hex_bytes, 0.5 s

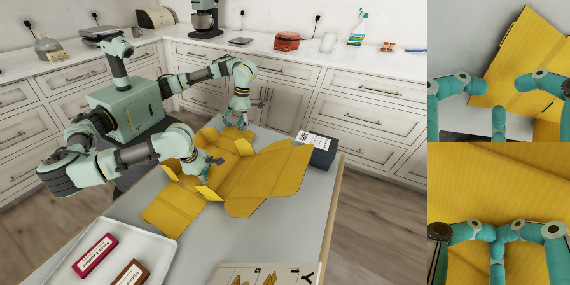R -40 541 468, 24 92 32, -63 40 -67, 0, tips 0 -10 132, 7 1 130, -6 1 130. L 98 511 713, -10 98 -16, 47 -9 -88, 37, tips 0 28 132, 20 -11 130, -24 -14 132. Base. Camera 555, 0 64 76, 100 1 0

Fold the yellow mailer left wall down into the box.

8007FC802800800800FFF80080080080080080080080080087B7BC85F6D861D801B8880080080084A7D3820800800800800800800
